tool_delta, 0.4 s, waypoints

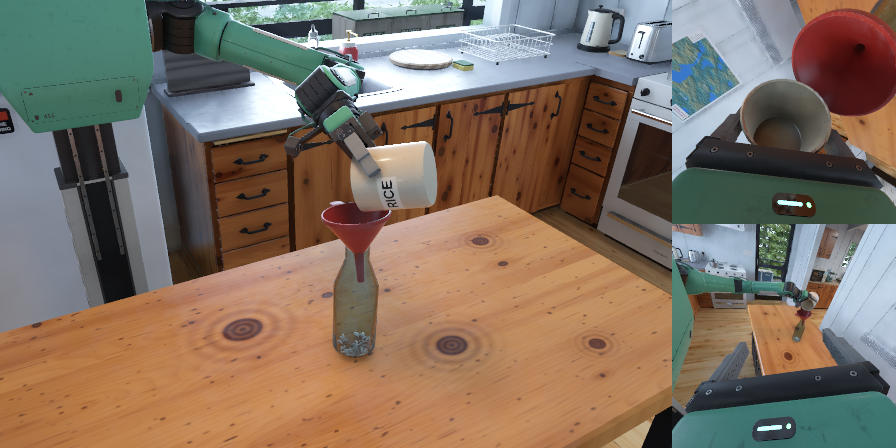R -637 181 906, 97 22 12, 20 -36 -91, 110. L 78 380 795, 48 43 -77, 38 68 62, 99. Camera 1646, 1 50 87, 100 -2 0

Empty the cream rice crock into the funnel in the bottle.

R499501500 L491502500495500489490
